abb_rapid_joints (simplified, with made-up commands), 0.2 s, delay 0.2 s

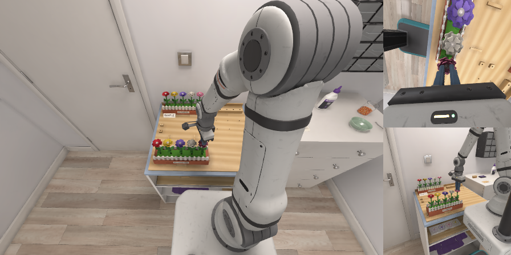R joints -18 14 136 -1 30 -90, 397 105 193, 1 -1 -100, 94 33 0, 12. Torso joints 586. Base. Head 2 51. Camera -1 152 792, 63 2 -78, 3 -100 0
MoveAbsJ [-17.8,13.9,135.7,-1.4,30.2,-90.3], v10, fine, tool0;
g_MoveTo 11.8;
Set_torso [586.5];
Set_base [0.0,0.0,0.0];
Set_head [1.8,51.0];

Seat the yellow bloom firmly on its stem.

MoveAbsJ [-12.5,7.3,133.2,-0.4,39.3,-89.9], v300, fine, tool0;
g_MoveTo 51.8;
Set_head [1.6,50.9];
